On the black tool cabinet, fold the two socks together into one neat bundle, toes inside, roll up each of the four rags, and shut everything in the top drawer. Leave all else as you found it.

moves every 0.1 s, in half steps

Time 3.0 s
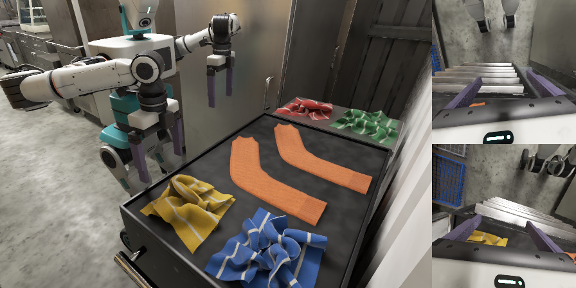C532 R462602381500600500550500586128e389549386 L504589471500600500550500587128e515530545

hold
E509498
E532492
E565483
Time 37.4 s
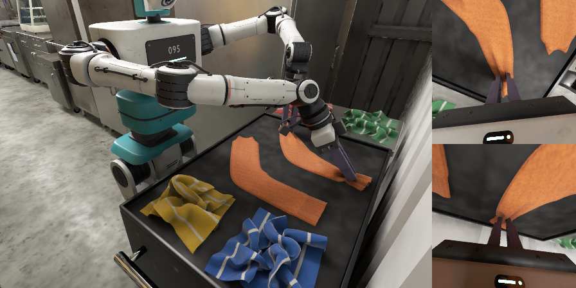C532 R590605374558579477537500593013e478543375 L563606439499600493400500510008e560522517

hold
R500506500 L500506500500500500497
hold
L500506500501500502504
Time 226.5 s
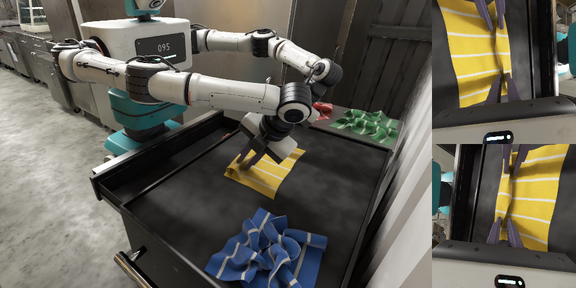C532 R519603386474586544572547449023e463540375 L539603414451586510428453551023e542538476

R511490491495500494500 L509488492495500494500
R509486492494500492500 L508486494494500492500
R509484492492500491500 L508484494492500491500
R508482494490500488505 L508482494492500486505
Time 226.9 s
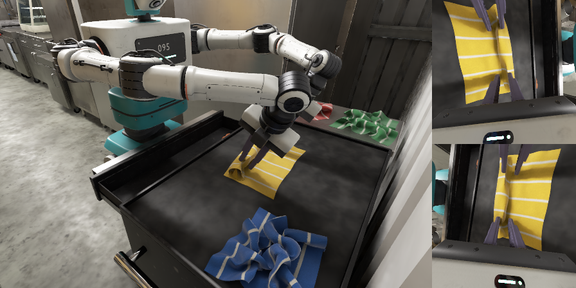C532 R521600384480590539574540446028e461537372 L541600413457590506425461553028e543535479

R506480498490500485500 L505480496490500485500
R498478501489500483505 L498480501487498484505
R489480506487500480500 L492480506485500481500e518462555
R484482513485500478504 L484482513485500478504
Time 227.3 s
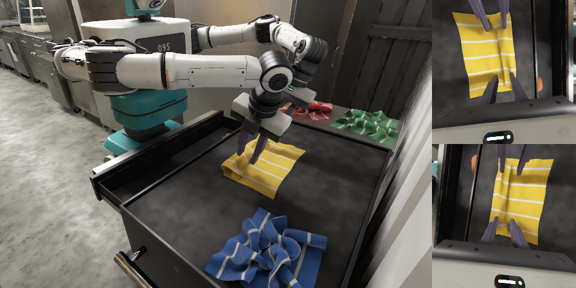C532 R520595385493595530579523443037e451531363 L540595413470595497421477556037e547528488

R481486515487500480500 L481488515487500480500
R480494516488500482500e448472470 L481494515486500483500
R480502513488500482500 L481500515486500483500
R480504513489500483503 L480504513487500484503
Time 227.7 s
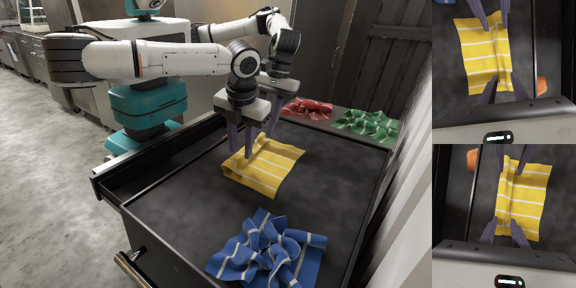C532 R516594387506598520581507442037e439525355 L536594416483598487419493558037e549522500

R482506512492500486500 L483506511490500488500
R488508510492500491500 L488508510492500491500
hold
L498502501
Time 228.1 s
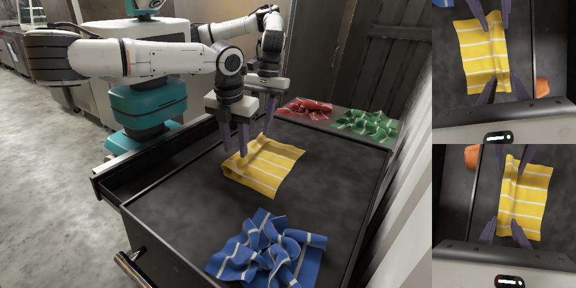C532 R513595389514598515581497441040e434524353 L533595418490598481418503558040e550520505

R500500500
hold
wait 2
R498500501
hold
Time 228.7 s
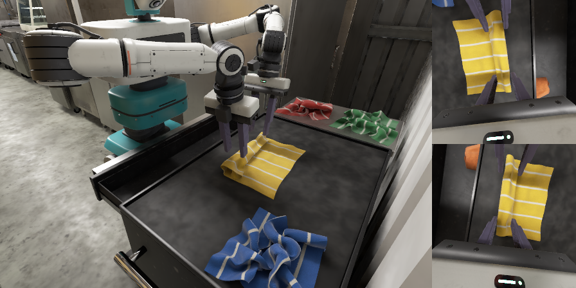C532 R513595390513598515581498442040e434524353 L533596418490598482418502558040e550521504

hold
hold
R498506501 L497506500
R496512501500500500503 L496512501499500498503
R493518501 L494518502
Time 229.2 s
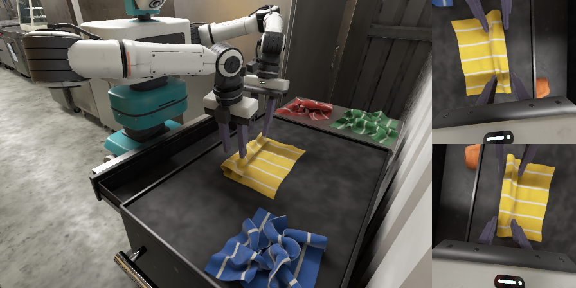C532 R513597390513598515581498442040e434524353 L532597418490598481418503558040e550521504

R494522502499500498505 L494520502500500500505
R496524501 L496524501500500500500
R496524501 L498524501
R497524500 L498524501
